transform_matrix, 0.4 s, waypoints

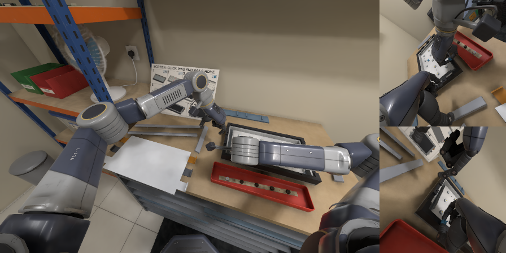R 422 -224 41, -2 -21 -98, 94 -34 5, 2, tips 17 35 105, 18 58 108, 6 44 66, -10 41 58, -21 41 53. L 526 -116 111, 19 11 -98, 29 94 17, 47, tips 15 -4 123, 15 -89 124, 6 -44 74, -10 -40 66, -21 -39 59. Base. Camera 117 -4 514, 73 -2 -68, -3 -100 0
right matrix: 0.345 0.938 -0.024 0.422 0.915 -0.342 -0.212 -0.224 -0.207 0.052 -0.977 0.041; gripper: 0.002; thumb: 0.017 0.035 0.105; index: 0.018 0.058 0.108; middle: 0.006 0.044 0.066; ring: -0.010 0.041 0.058; little: -0.021 0.041 0.053
left matrix: -0.938 0.293 0.186 0.526 0.317 0.942 0.113 -0.116 -0.142 0.165 -0.976 0.111; gripper: 0.047; thumb: 0.015 -0.004 0.123; index: 0.015 -0.089 0.124; middle: 0.006 -0.044 0.074; ring: -0.010 -0.040 0.066; little: -0.021 -0.039 0.059
base: 0.000 0.000 0.000

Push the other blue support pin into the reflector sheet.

right matrix: 0.347 0.938 -0.017 0.422 0.917 -0.343 -0.202 -0.224 -0.195 0.054 -0.979 0.040; gripper: 0.000; thumb: 0.018 0.037 0.104; index: 0.019 0.055 0.106; ring: -0.010 0.042 0.058
left matrix: -0.939 0.291 0.183 0.526 0.315 0.941 0.120 -0.115 -0.137 0.170 -0.976 0.111; thumb: 0.015 -0.005 0.123; little: -0.022 -0.040 0.058
